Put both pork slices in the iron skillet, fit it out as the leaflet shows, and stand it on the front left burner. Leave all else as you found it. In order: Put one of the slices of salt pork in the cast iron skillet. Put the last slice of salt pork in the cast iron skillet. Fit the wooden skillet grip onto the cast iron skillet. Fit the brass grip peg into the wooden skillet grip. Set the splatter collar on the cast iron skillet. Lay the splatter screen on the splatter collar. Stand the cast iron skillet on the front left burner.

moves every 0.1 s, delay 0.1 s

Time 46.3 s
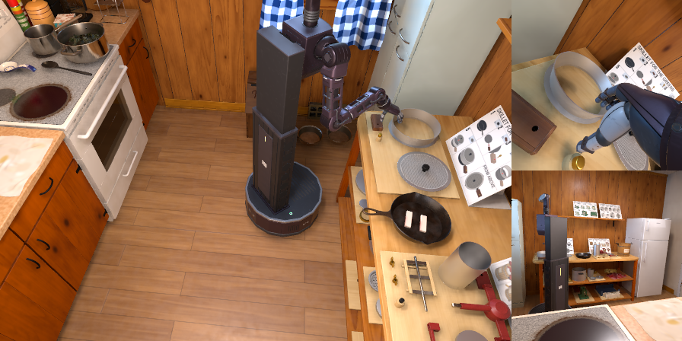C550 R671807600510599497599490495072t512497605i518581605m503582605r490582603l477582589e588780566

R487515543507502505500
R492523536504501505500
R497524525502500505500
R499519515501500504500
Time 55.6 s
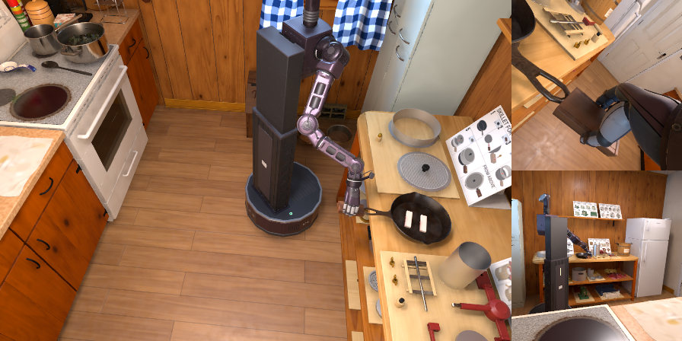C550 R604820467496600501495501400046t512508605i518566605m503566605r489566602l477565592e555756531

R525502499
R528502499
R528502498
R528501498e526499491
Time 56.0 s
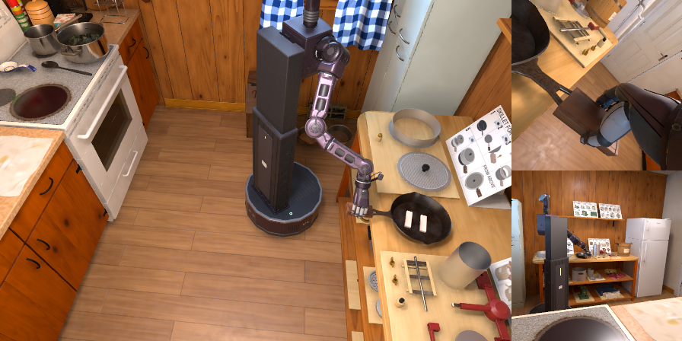C550 R615821466496600501495501400046t512508605i518566605m503566605r490566603l476565592e563758529

R527501499e525497491
R522500499
R516501500
R511500500
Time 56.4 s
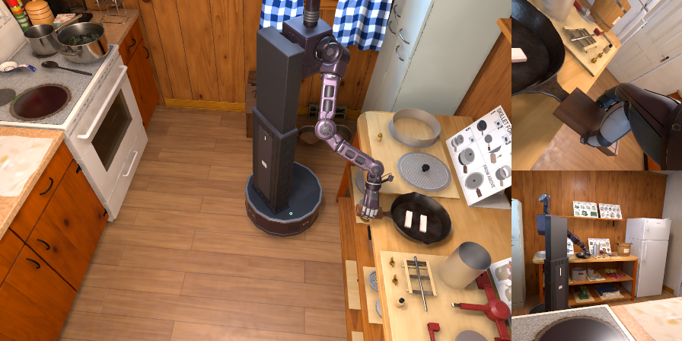C550 R625822465496600501495501400046t512508605i518566605m503566605r490566603l476565592e573758526

R508500501
R506499501
R505500501
Rt500538489r500493499l501496500
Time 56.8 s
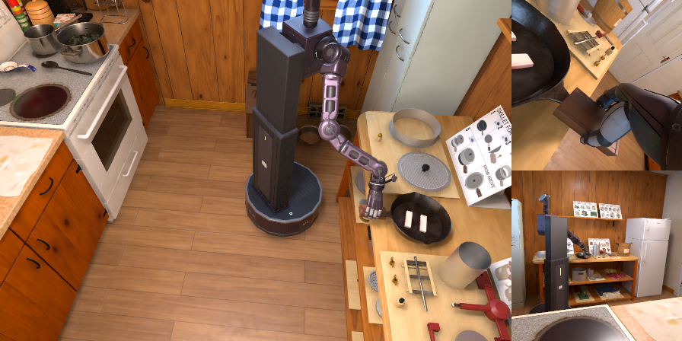C550 R628822465496600501495501400046t512508605i518566605m503566605r490566603l476565592e576758526

R502499501
hold
hold
Rt499530494i500484497m500492499r501495499l500497500
Rt499511500i500495500m500497500r500498500l500499500
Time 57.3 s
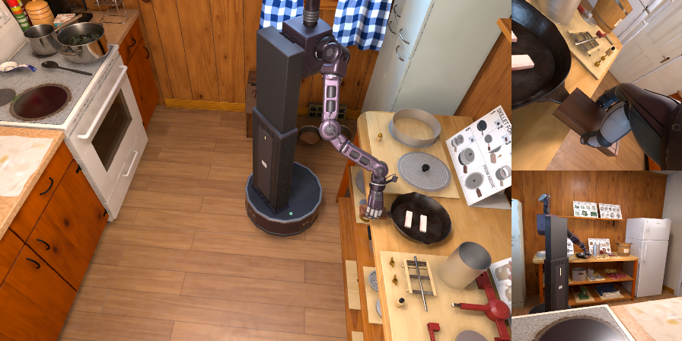C550 R628822465496600501495501400046t512507605i518566605m503566605r489566603l476565592e577758526

Rt500499500i500501500m500501500r500501500l500501500
Rt500497500i500504500m500503500r500504500l500503500
Rt501496500i500506500m500506500r500506500l500503500
Rt501490499i500514500m500514500r500513499l500515498
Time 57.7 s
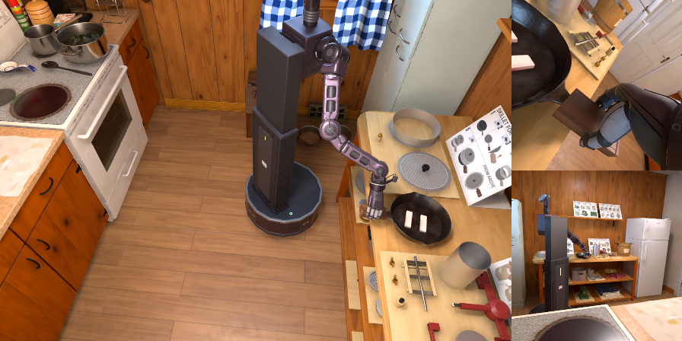C550 R628822465496600501495501400052t511504605i518568605m503568605r489568603l476567592e577758526

Rt501494500i500510500m500510500l500513498
Rt501497500i500506500r500507500
R500498502t501502500
R500488502
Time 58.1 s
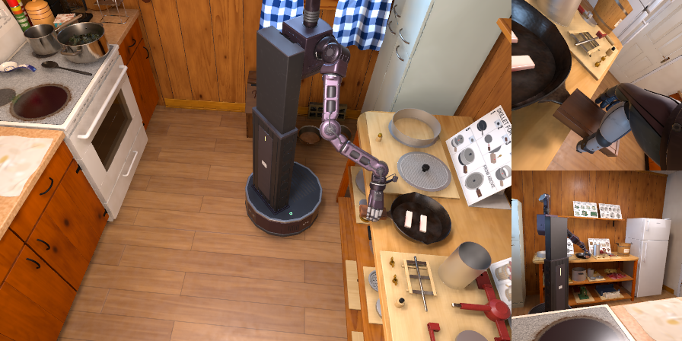C550 R629822465496600501495501400069t512498604i518579605m503579605r489579602l476580590e577758526

R500476503t500502500
R501464508499498500500
R504460516498494499500
R508470530497489498500
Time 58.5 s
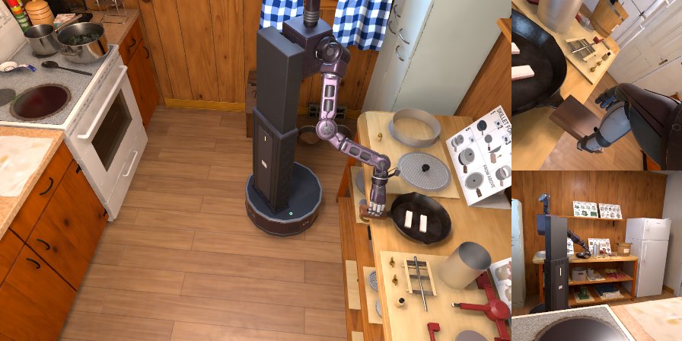C550 R629812467496600500497500400067t513500604i518579606m503579605r489579603l476580590e573756525

R511486541496485498500e477501507
R513496547495482497500e479504510
R514498548494482497500e481505511
R514499548495482497500
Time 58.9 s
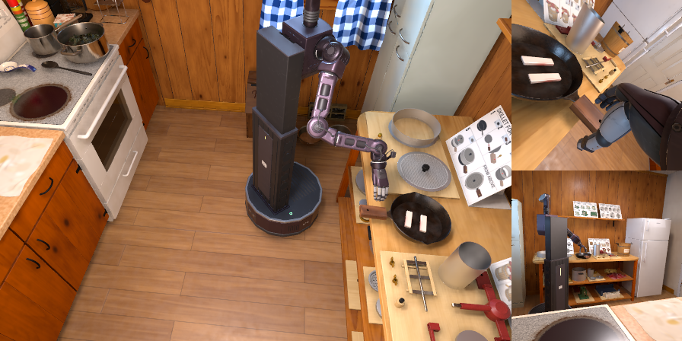C550 R633806483501600493519493402067t513500604i518579606m503579605r489579603l476580590e564756527

R514499547495482497500
R514500548496482497500
R513500548496482498500
R513500548496481498500
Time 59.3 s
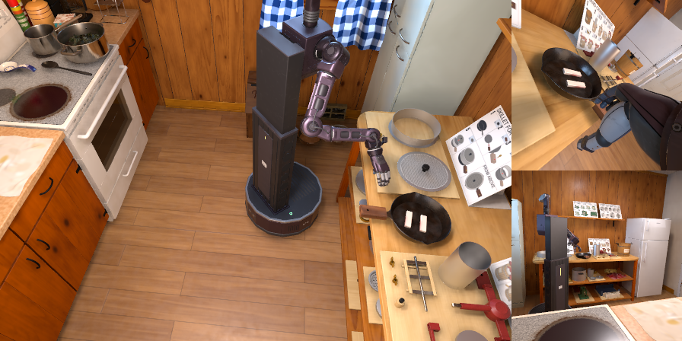C550 R639805502507599487542485411067t513500604i518579606m503579605r489579603l476580590e558758532

R513500548497481498500e496502504
R514501548497481499500e499502502
R514502548498481499500e503503502
R514503548499481500500e505504502
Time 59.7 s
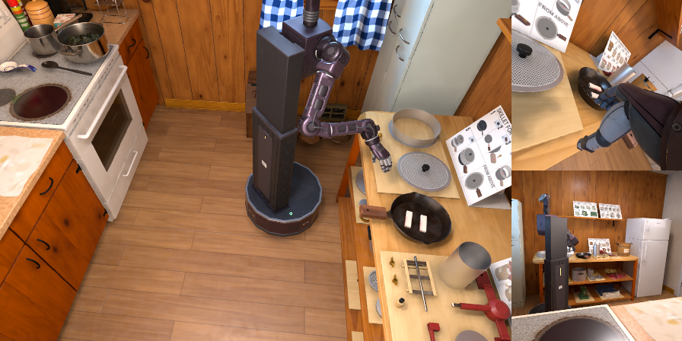C550 R644806521513598484564480426067t513500604i518579606m503579605r489579603l476580590e556760534

R514503548499482501500e508504501
R514503549500481501500e512505500
R515504549501481502500e515505499
R514505548501481503500e519505498
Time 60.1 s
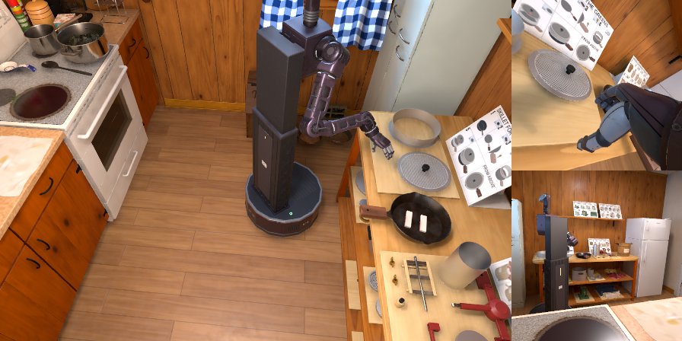C550 R650807541516598487582480446067t513500604i518579606m503579605r489579603l476580590e559762535

R514505547501482503500e522505498
R514505547502482503500
R515505547502481504500
R515506547502481504500
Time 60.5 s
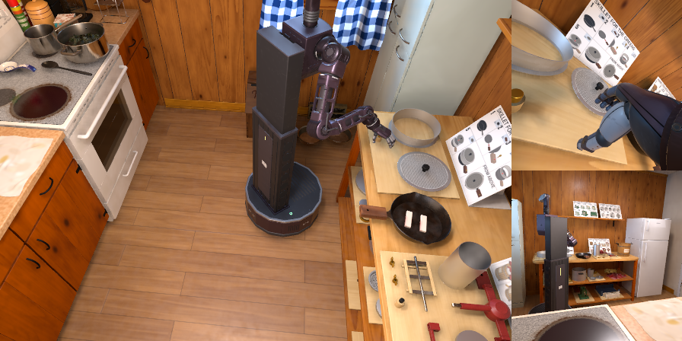C550 R655809561514599493594484469067t513500604i518579606m503579605r489579603l476580590e568765535

R514506546502482504500
R513506545502483504500
R513505541502484504500
R510504532502487503500
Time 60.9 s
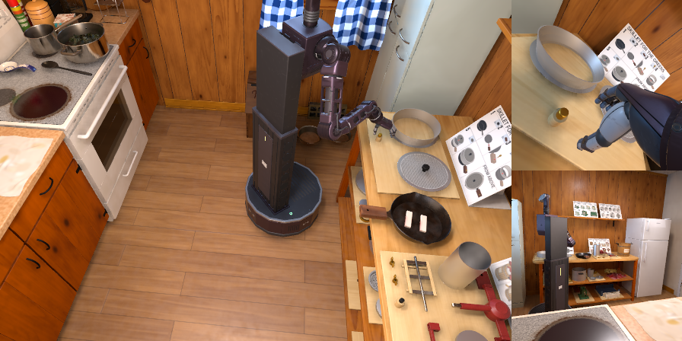C550 R661812579509600498599490493067t513500604i518579606m503579605r489579603l476580590e580768537

R506502522502491502500e518500501
R503501512e510499499
hold
R500499501500500500500
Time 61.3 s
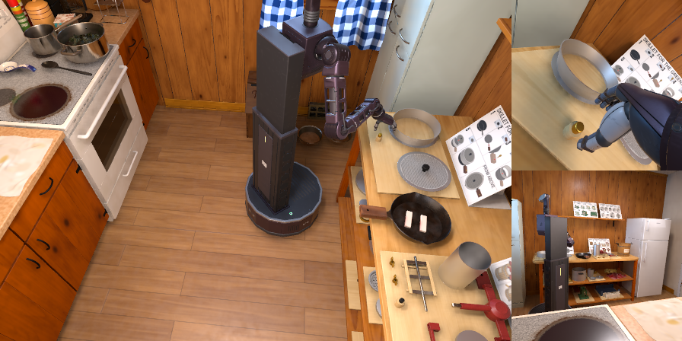C550 R663813587507600500600493504067t513500604i518579606m503579605r489579603l476580590e588769539

hold
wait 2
R499500501
R499502501t500506500i500495500m500494500r500495500l501492502
R498512502t500512500i500489500m500488500r500489500l501489502
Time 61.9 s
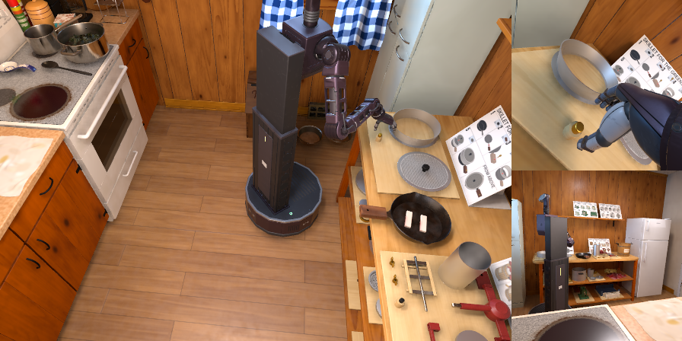C550 R663813587507600500600493504066t513500605i518579606m503579605r489579603l476580590e588768539

R497522503t500512500i500489500m500488500
R496525503t500511500i500489500m500489500r500489499l500493500
R497522503t500503500i500496500m500495500r500495499l500495500
R498513502t500503500i500495500m500496500r500495500l499496500
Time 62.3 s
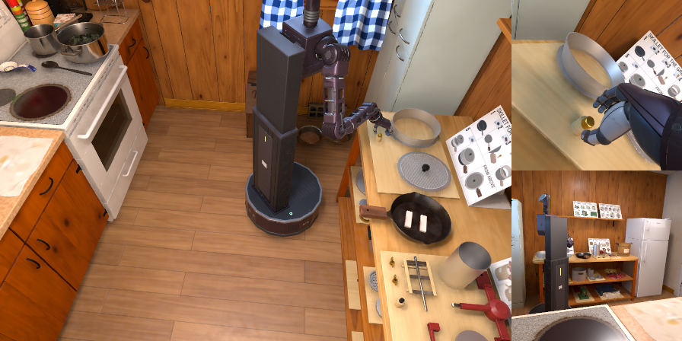C550 R662821588507600500600493504040t513513605i518566606m503565606r489567602l477568591e586770541

Rt500499500i500499500m500499500
Rt500509499i500494499m500497499l500499500
Rt500502500i500499500m500499500
R500500501t500510498i500494499m500497499
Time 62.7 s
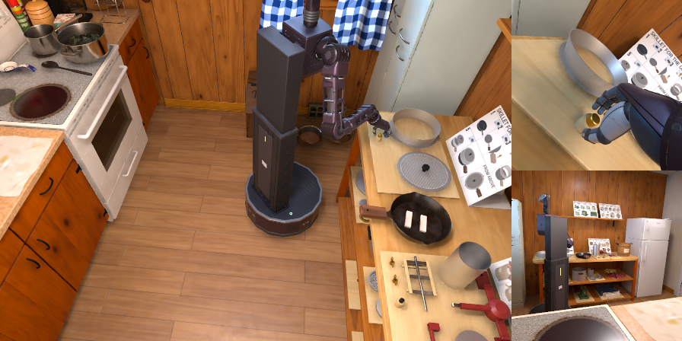C550 R662823588507600500600493504033t513517604i518562605m503562605r489563602l477565592e585771542

Rt500498500i500501500m500501500
Rt500509500i500490500m500489500r500488500l500488500
Rt500501500i500499500m500499500r500493500l500492500
Rt500502500i500497500m500497500r500496500l500496500
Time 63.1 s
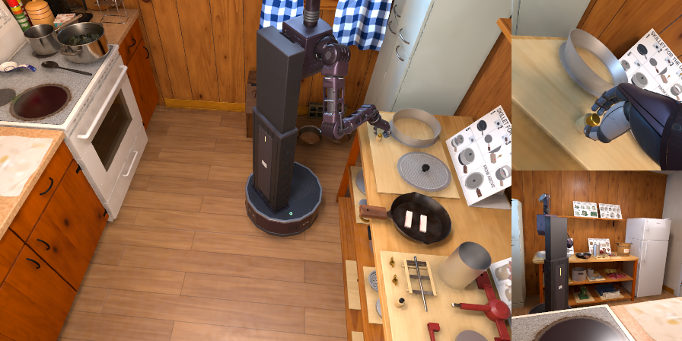C550 R662823588507600500600493504023t513522604i518557605m503557605r489558603l477560592e585771542

Rt500503500i500495500m500495500r500496499l500496500
Rt500502500i500496500m500495500
Rt500503500i500495500m500495500
Rt500503500
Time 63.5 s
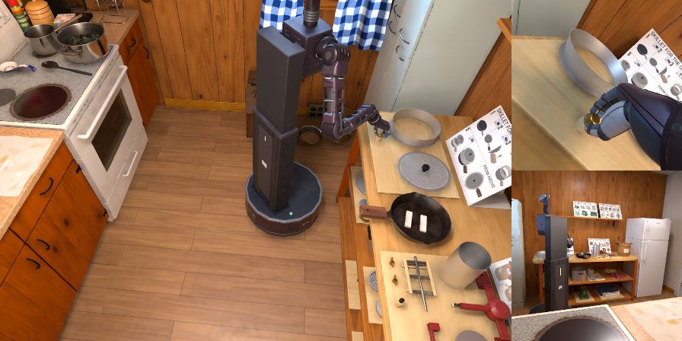C550 R662823588507600500600493504016t513524604i518553605m503553605r489553602l477554592e585771542

Rt500505499i500497499r500495500l500495500
Rt501512497i500493498m501496499
Rt501517494i499490497m501495498
R500494501i499491497m501494497
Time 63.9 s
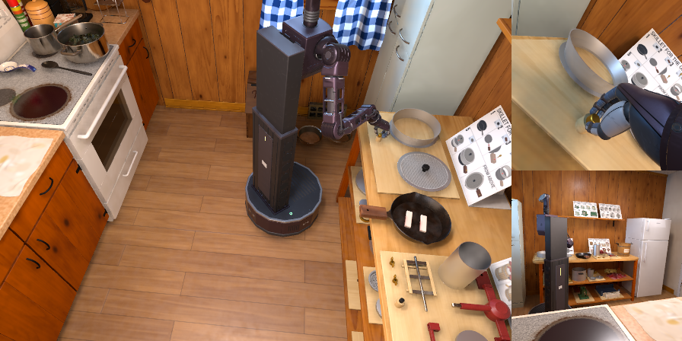C550 R662823588507600500600493504013t513527604i518551605m503553606r489548602l477550592e585771542

R500483501t501517494i499490497m500492497r501497500l500498500
R499471499
R498461496500501499500
R495462487499505499500t501515495
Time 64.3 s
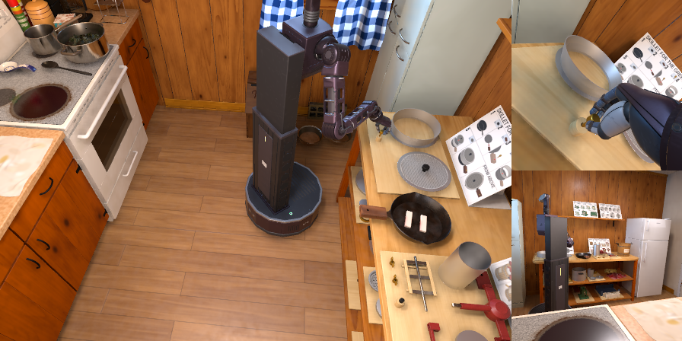C550 R662815587507600500600493504011t513527604i517550605m503552605r490545602l477548592e586770540

R490470472498510498500t501512496i500492497m501495498e488488482
R486481460498513497500t500509497i500494498e476486481
R483490453498515496500t500507498i500496498m501496498
R482496450497516496500t500506499i500497499m500497499
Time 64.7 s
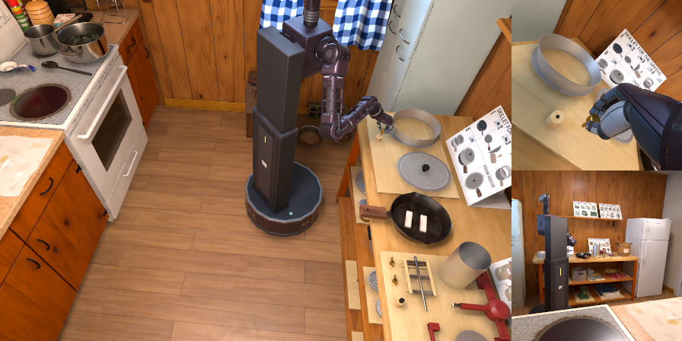C550 R658804575510599498599489490012t513526604i518550605m503552606r490545602l477547592e581765533

R482498449497517496500t500506499m500496499
R483498449497517496500t500509498i499496499
R483498449497517497500t500508498e469486496
R484498449498516498500t500506498i499497499m500497498
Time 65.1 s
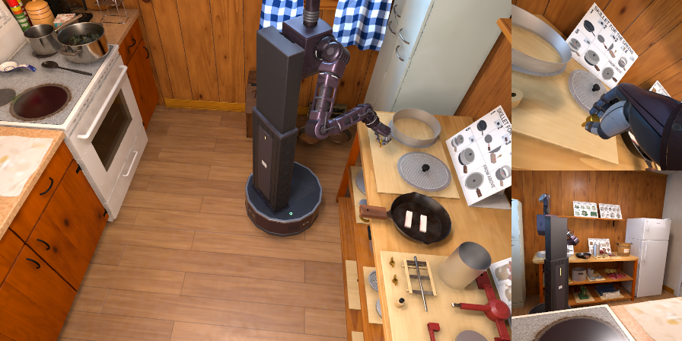C550 R651803553515599491593483467013t513526604i518550605m503552606r490545602l477547592e565760531

R484499449498517498500t500504499i500498500
R483500449498517499500t500503499m500497499
R483500450499517500500t500504499
R484500450500517501500t500505499i500497499e489489496
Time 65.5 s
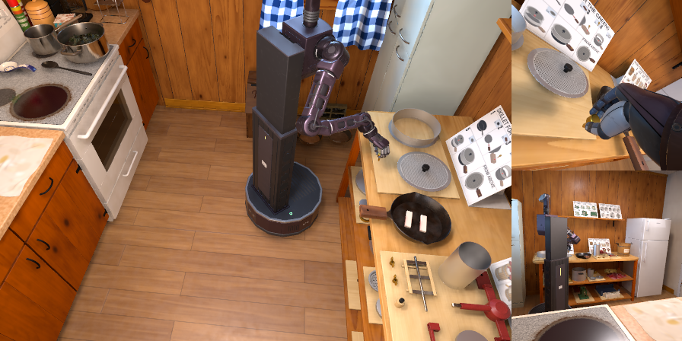C550 R644803531514598486582481447014t513525604i518550606m503552606r490545602l477547592e555755530

R484501448500517501500t500504499i500498499e491495500
R484502448500517502500t500503499i500499499m500498499e493501504
R484502449501517502500t500502499e497506507
R485502450502517503500e503506504
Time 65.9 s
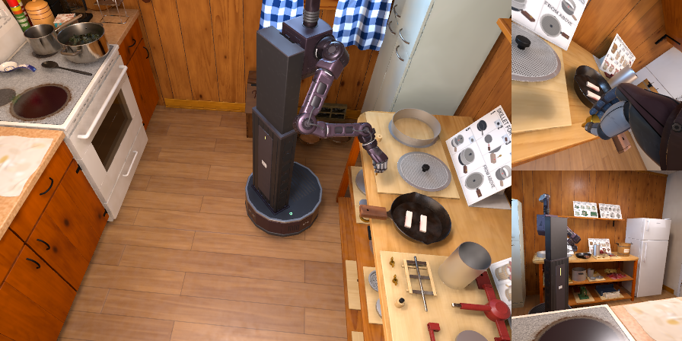C550 R637803509508598485567483428014t513525604i518550605m503552606r490545602l477547592e550753530

R485503450503517504500t500506499i500498500m501497499
R485503449503517504500t501511497i500496499m501496498
R484503448503517504500t501517495i499493498m501495498
R485503450502516504500t501515495
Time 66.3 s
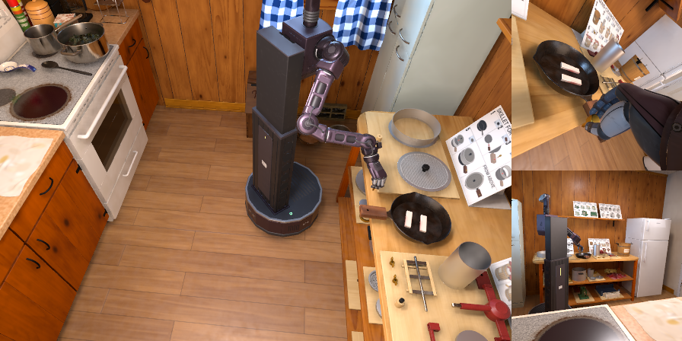C550 R631805487500599489549490413013t513526604i518550605m503552606r490545602l477547592e553753529

R485503453502515504500t501512497m500493498l500499500
R488502461502513504500t500510497i500494498m500494498
R492501472501510503500t500508498i500495498m500495498
R496500484500506502500t500506498i500496499
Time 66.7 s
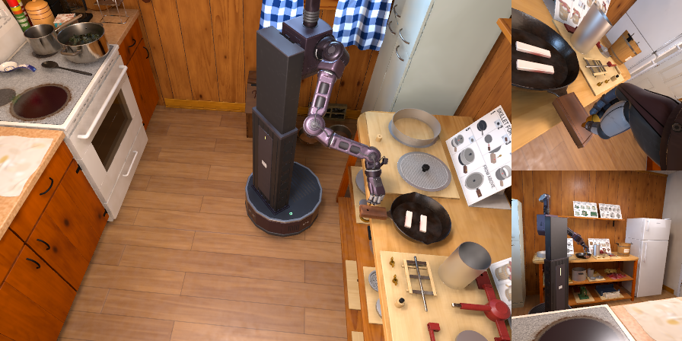C550 R625806469493600493531496405012t513527604i518550605m503552606r490545602l477547592e559751524

R498499494t500504499i500497500
Rt500503499i500498500m500497499
Ri500499500
R500500502500500500500t499503499
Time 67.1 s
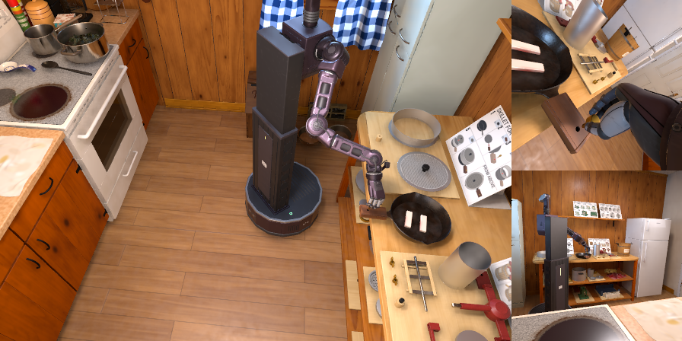C550 R624806466491599494527496404013t513525604i518550606m503552606r490545602l477547592e562750523

Rt499502499
hold
R500500502500500499500t500502500i500500499m500498499
R500502502t500506499i500499499m500497499
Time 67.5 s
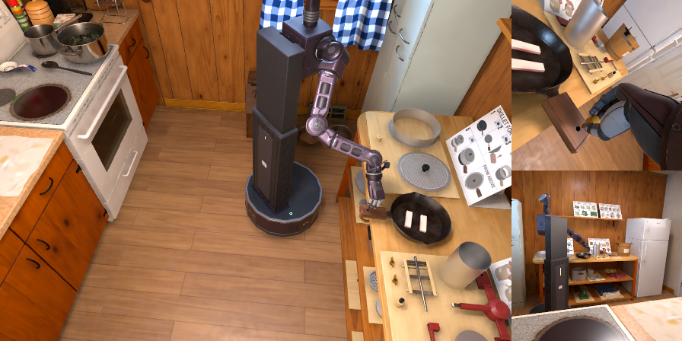C550 R624807466491599494527496404014t513524604i518550606m503552606r490545602l477547592e562750523

R499504503501500498500t501508498i500498499
R499505503501500497500t501510497i499496499
R499504503t500509498m501496498
R499504502500501499500t500507498
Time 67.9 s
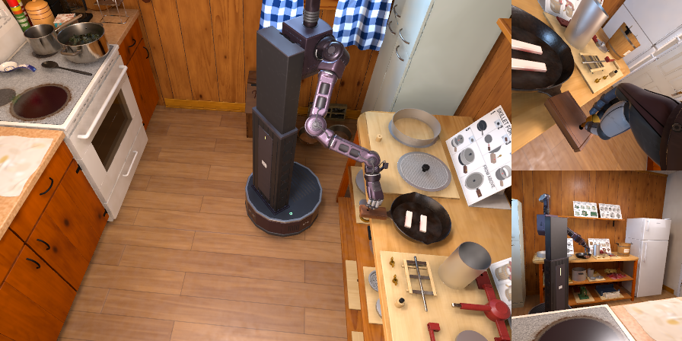C550 R624809467495600495527497404012t514526604i518550605m503552606r490545602l477547592e561751524

R500505502i500496499m501495498
R500505501m500496498
R500505501t499506498i500497499
R499505501
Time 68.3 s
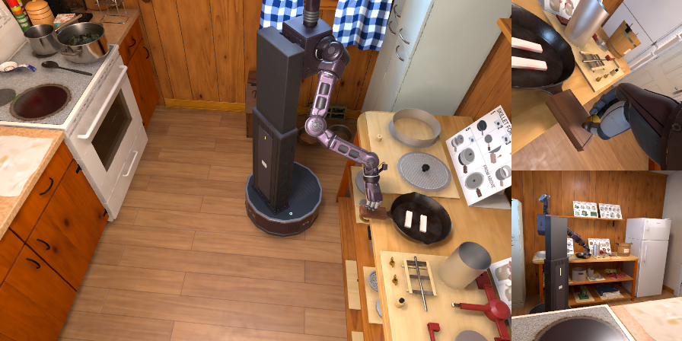C550 R624811467495600495526497404012t514526604i518550605m503552606r490545602l477547592e561752524

R499505502
R499505502t500509498i500496499m501496499
R500505501t501512497i500495498m501495498
R500505501t501513496
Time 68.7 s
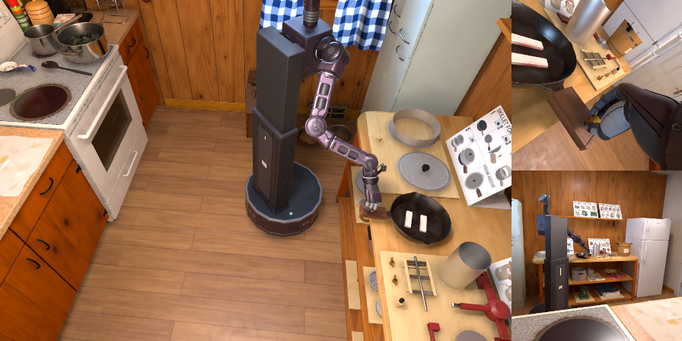C550 R623813467495600495526497404012t513526604i518550605m503552606r490545602l477547592e562753525

R500504502t500511497m500494498
R499505502t500509498i499496499m500495498
R499505501t500508498m500494498e502499499
R500505501t500507498i499497499m501495498
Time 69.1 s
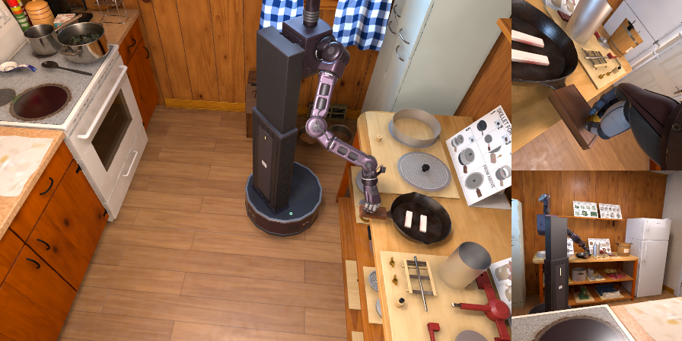C550 R623816467495600495526497404012t513527604i518550605m503552606r490545602l477547592e562754526

R500503501t500505498i500497499m501496498
Rt499504499i500498500
R500499501t499504499i500499500
Ri500498500m500496499
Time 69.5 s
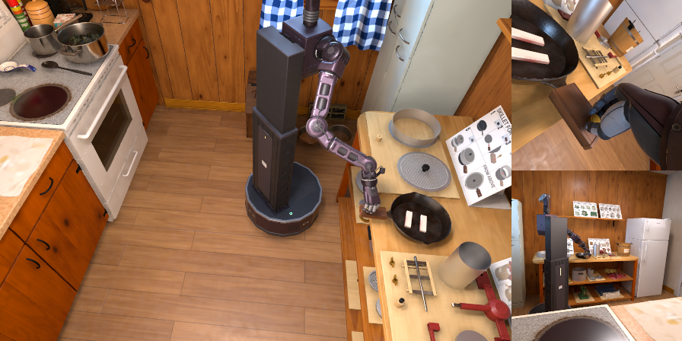C550 R623817467495600495526497404013t513526604i518550606m504552605r490545602l477547592e563754526

Rt500505499i500498499
hold
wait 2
Rt500506499
R498499502
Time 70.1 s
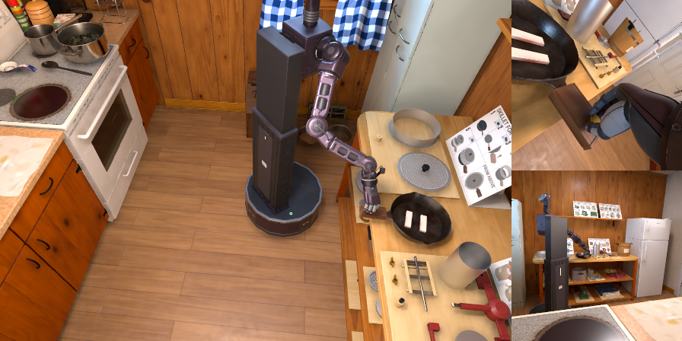C550 R623817467495600495526497404013t513526604i518550605m503552606r490545602l477547592e563754525

R496498502
R495498502t500504499
R495499502t499503499i500499500
R495499502m500497499
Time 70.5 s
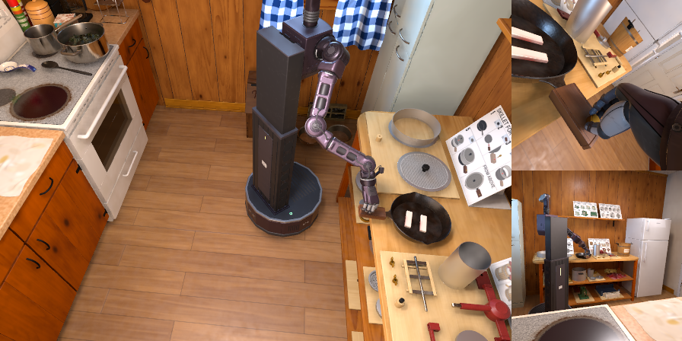C550 R621816467495600495526497404013t513526605i518550605m503552606r490545602l477547592e561754526

R496499502t499502499
R495499502
R495499502
R496500501500500500500t499503499i499498499
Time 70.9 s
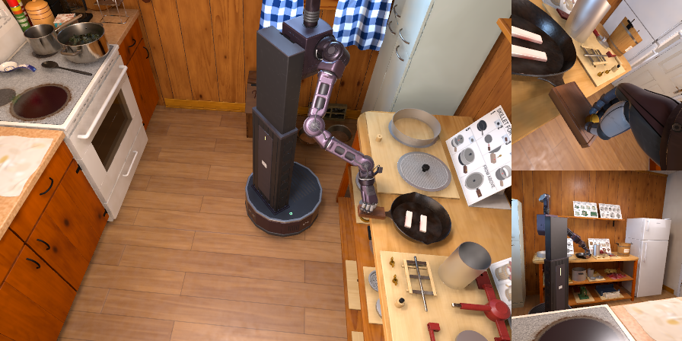C550 R620816467495600495527497404014t514525604i518551606m503552606r490545602l477547592e560753526

R497500501t499506499i499495499m500496499
Rt500507498i499493498
Rt500509498i499492498m500496498
Rt500505499i499495499m500497499
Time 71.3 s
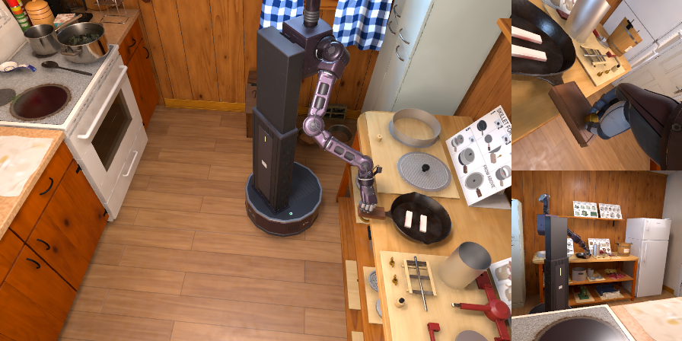C550 R620816467496600495527497404013t514526604i518552606m503551606r490545602l477547592e559753526

Rt500501500i500499500m500499500
R498499502t500498500i500502500m500502500r500502500l500502500
R498498502t500496500i500504500m500504500r500504500l500504500
R499495502t499493500i500508499m500508499r500510500l500508500
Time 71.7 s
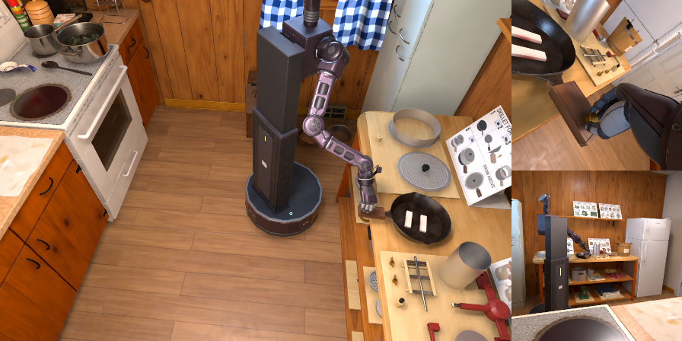C550 R619816467496600495527497404016t514525604i518555607m503552606r490546602l477547592e559753526

R501485502t499489500i499512498m500512499r500513500l499513501
R505475506500498500500t499492500i500508499m501509500l500514500
R510470518499495499500i500504500m501505500r500510500l500511500e491498503
R515473533498491499500i500499500e489506510
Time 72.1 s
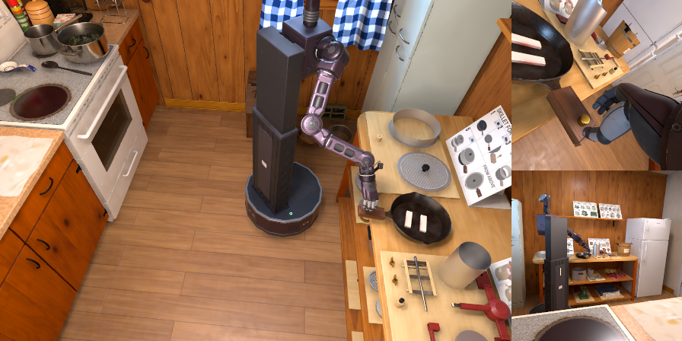C550 R620809468495600495528497404036t513516604i518565605m503563605r490558602l477561592e557751525

R518482545496487498500
R520492552496485498500l500501500
R521497555496484498500
R521498555496484498500
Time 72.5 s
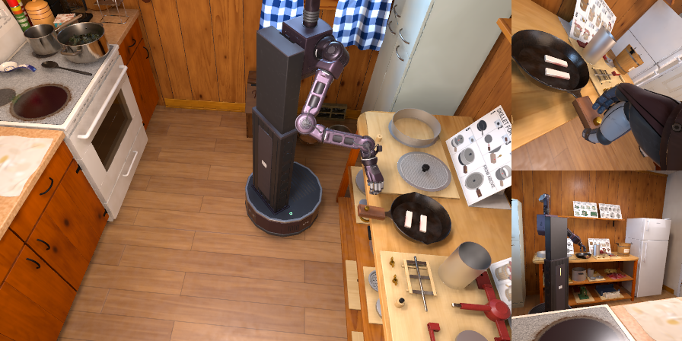C550 R627803486500599490545491411036t513515604i518564605m504564605r490563602l477565592e552754531

R521498555496484498500e497508511
R521498555496484498500e500504505
R521499555497484498500e503505504
R522499554497485498500e506509507
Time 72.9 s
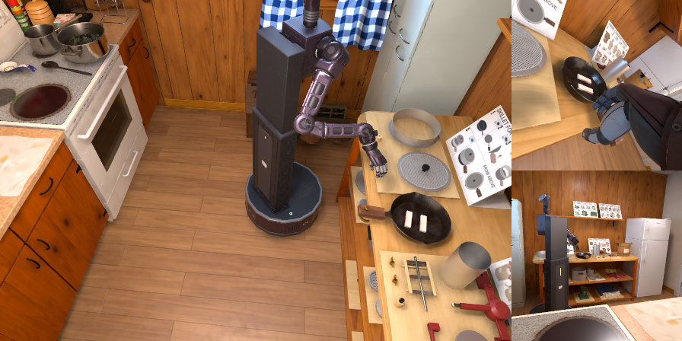C550 R636802509505599484564484424036t513515604i518564605m504564605r490563602l477565592e550758535

R522500554497485498500e510513510
R523501554496485498500e513515510
R523502553496485499500e516516510
R524502552497486498500e519516511
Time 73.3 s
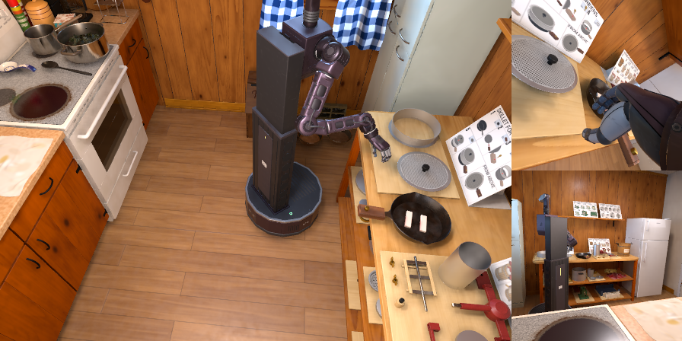C550 R645802530512597480577478441036t513515604i518564605m504564605r490564602l477565592e554763539

R525503552497486498500e521516513
R525504553497486498500e522518518
R525505552497487499500e523518522
R526506552497487499500
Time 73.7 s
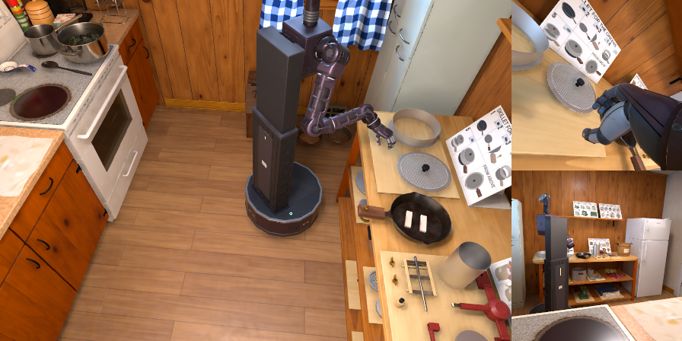C550 R655803552518596479587474458036t513515604i518564605m504564605r490564602l477565592e562770545

R526506551497487498500
R527507550497487498500
R527507550497487498500
R527507550497488499500e530510519
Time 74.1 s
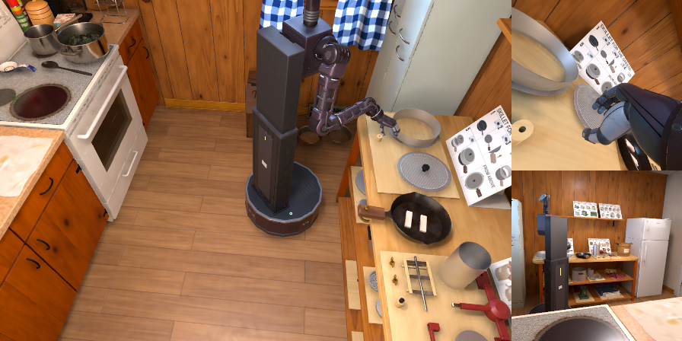C550 R666806572524594478592471476036t513515604i518564605m504564605r490564602l477565592e572776555

R527508551497488499500e531508520
R527507549497488498500e530506521
R525507548498488498500e528504521
R522506542498489499500e528501515
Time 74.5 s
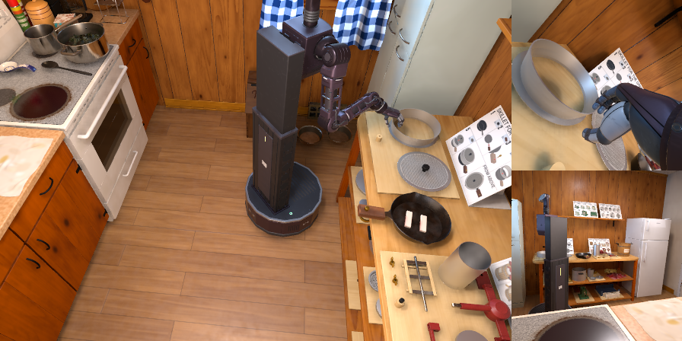C550 R677809593530593478594468493036t513515604i518564605m504564605r490564602l477565592e585780564

R517505532498492499500e524499510
R511503521499495499500
R504501510
hold
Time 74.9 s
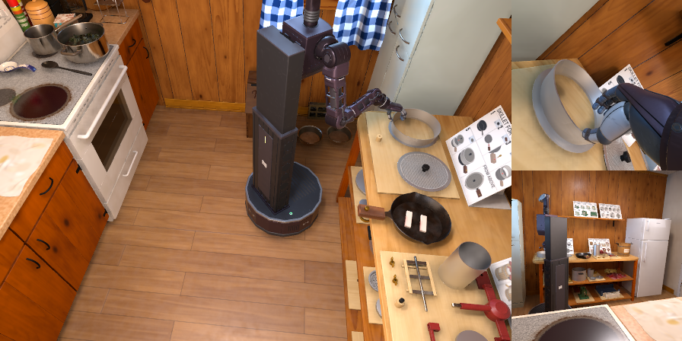C550 R684811605533592479594467503036t513515604i518564605m504564605r490564602l477565592e594780569

R499499501
hold
R500503501
R499511501500499500500
